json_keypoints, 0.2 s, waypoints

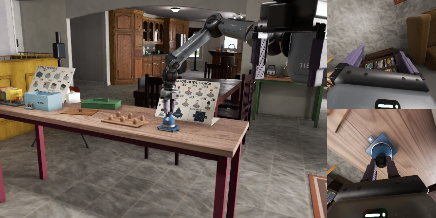R 153 -764 107, 0 0 -100, -100 7 0, 30. L 623 150 436, 0 0 -100, 0 100 0, 94. Base. Camera 1077 401 487, -59 -77 -24, -80 60 2
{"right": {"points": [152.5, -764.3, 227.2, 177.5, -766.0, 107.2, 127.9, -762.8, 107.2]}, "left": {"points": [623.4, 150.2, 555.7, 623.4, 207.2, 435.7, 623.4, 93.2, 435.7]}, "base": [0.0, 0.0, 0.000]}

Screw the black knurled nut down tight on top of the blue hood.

{"right": {"points": [152.5, -764.3, 227.2, 170.6, -775.1, 107.3, 134.7, -753.7, 107.2]}, "left": {"points": [623.4, 150.1, 555.5, 623.4, 207.1, 435.5, 623.4, 93.1, 435.5]}, "base": [0.1, -0.2, 0.000]}
